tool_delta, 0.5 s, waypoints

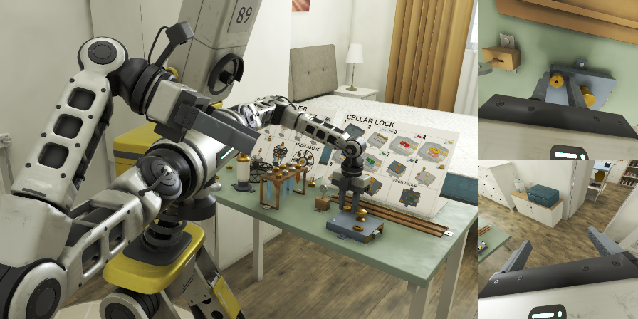R 11 161 514, 89 42 -17, -8 -22 -97, 110. L 355 610 1208, 0 100 0, 72 0 -70, 34. Base. Camera 652, 0 34 94, 100 0 0

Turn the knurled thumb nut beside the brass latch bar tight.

L500500500500500367500
